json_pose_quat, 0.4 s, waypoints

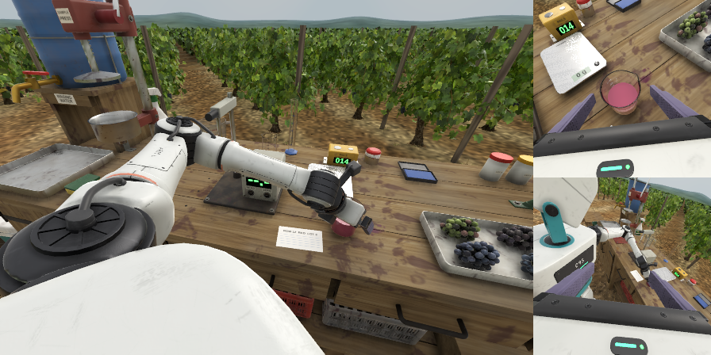R 330 -72 473, -22 87 -44, 95 29 9, 128. L 552 369 46, 65 17 -74, 25 -97 0, 128. Camera 115 77 499, 42 72 -55, 86 -51 0
{"right": {"position": [0.330, -0.072, 0.473], "rotation": [0.403, -0.487, -0.694, -0.345], "gripper": 0.128}, "left": {"position": [0.552, 0.369, 0.046], "rotation": [0.047, -0.927, -0.115, -0.355], "gripper": 0.128}}

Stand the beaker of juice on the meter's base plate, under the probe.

{"left": {"position": [0.566, 0.371, 0.031], "rotation": [0.045, -0.926, -0.116, -0.356], "gripper": 0.077}}
